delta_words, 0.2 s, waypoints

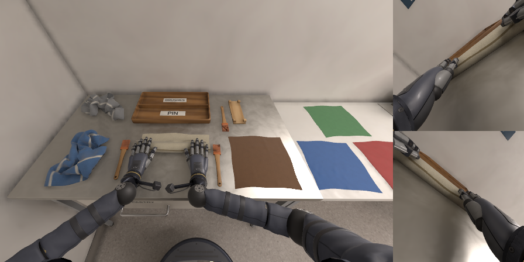R -7 639 364, 0 86 52, 0 -52 86, 29, tips 55 104 74, 27 144 97, 4 153 102, -18 145 98, -40 123 85. L -228 640 372, 0 86 51, 1 51 -86, 31, tips 55 -104 74, 27 -147 92, 5 -153 102, -18 -145 97, -40 -122 86. Base. Head 0 49. Camera 1477, 0 75 66, 100 0 0

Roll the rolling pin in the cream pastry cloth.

R down 2 tipaway 0 close 1t500500500i500500500m500500500r500500500 L down 2 close 2t500500500i499504505m500500500r500499500l500500500 B500500500
